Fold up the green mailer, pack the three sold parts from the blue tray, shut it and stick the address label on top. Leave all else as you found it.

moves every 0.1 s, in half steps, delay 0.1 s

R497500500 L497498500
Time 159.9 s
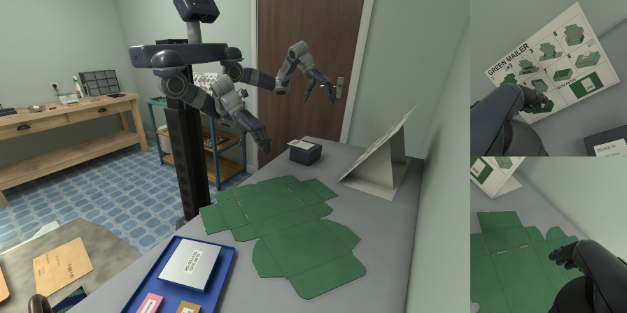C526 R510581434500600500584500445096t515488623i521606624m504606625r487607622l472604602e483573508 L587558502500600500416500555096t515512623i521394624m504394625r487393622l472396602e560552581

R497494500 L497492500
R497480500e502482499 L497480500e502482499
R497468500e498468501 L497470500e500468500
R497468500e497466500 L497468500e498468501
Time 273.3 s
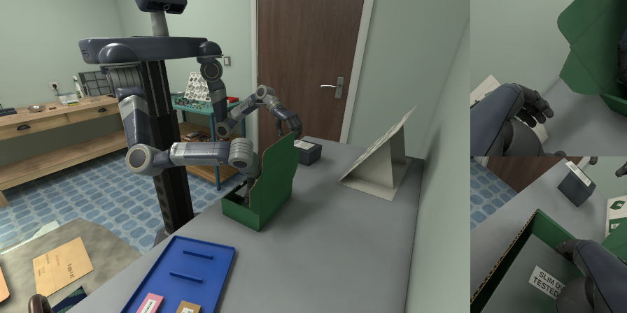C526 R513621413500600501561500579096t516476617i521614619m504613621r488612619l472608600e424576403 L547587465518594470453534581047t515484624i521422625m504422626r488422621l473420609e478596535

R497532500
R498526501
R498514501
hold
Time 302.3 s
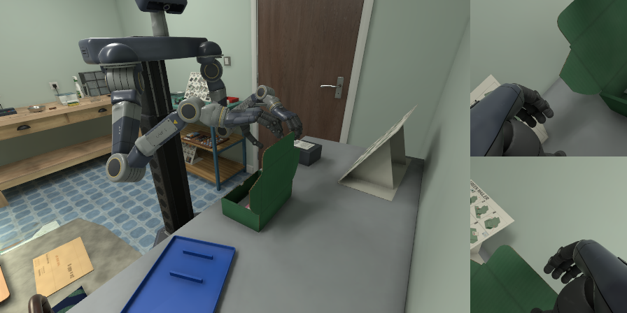C526 R519561402561579492578438490050t515515624i521579625m504579625r487580622l472581610e404583406 L547587465518594470453534581047t515484624i521422625m504422626r488422621l473420609e478596535

R498500501
R500504500t500503500i500498500m500499500r500499500l500499500
R500510500t500508499i500496499m500498499
R498514501t500502500i500499500m500499500
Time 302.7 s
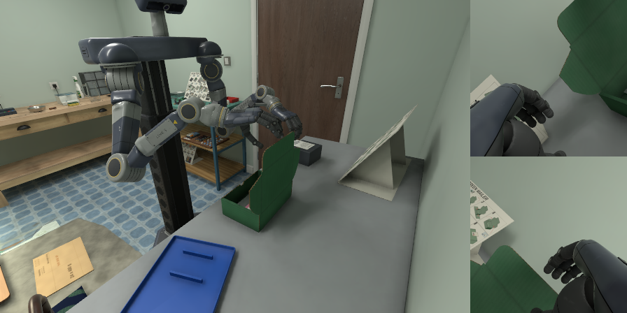C526 R519562402561579492578438489047t515516624i521578625m504579625r487579622l472581610e404584406 L547587465518594470453534581047t515484624i521422625m504422626r488422621l473420609e478596535

R498514501t500498500
R498512501
R498508501
R495508504
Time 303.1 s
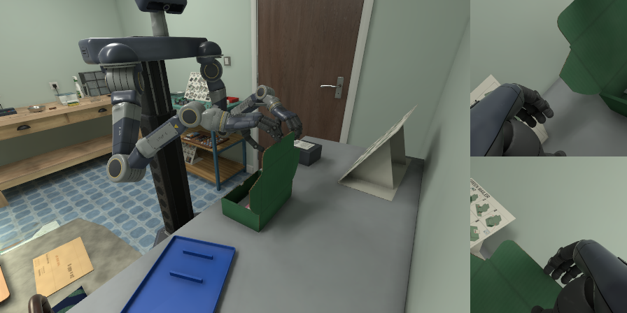C526 R519565402561579492578438489047t515516624i521578625m504579625r487579622l472580610e403585408 L547587465518594470453534581047t515484624i521422625m504422626r488422621l473420609e478596535

R494510505
R486512511m500498500
R473516521m500497500
R464520529i501496500m500495500
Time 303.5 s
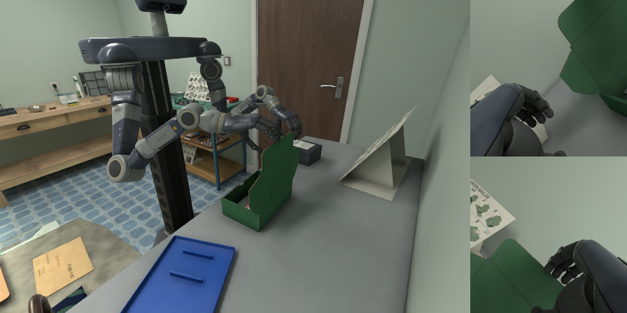C526 R516565403562578492577437490050t515516624i521581626m504582625r487579622l472580610e400588413 L547587465518594470453534581047t515484624i521422625m504422626r488422621l473420609e478596535

R461524531e472522545
R465534530i501494499m500492499
R471548525i500493499
R479564519502498509500m500490499
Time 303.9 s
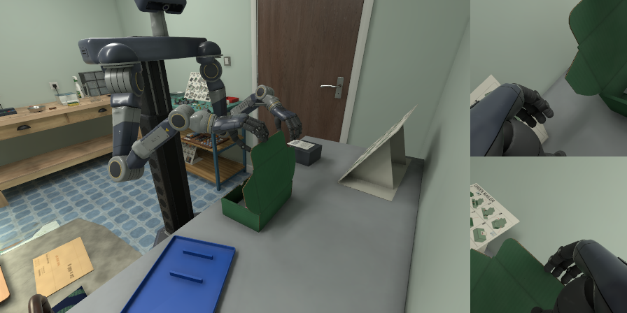C526 R508567410564576491575435490051t515516624i521582625m504583626r487579622l472580610e394593427 L547587465518594470453535581047t515484624i521422625m504422626r488422621l473420609e478596535

R489578511i500491500m500489499
R498574504i500492500m500490499
R500562497m500493499
R503554495i499501501
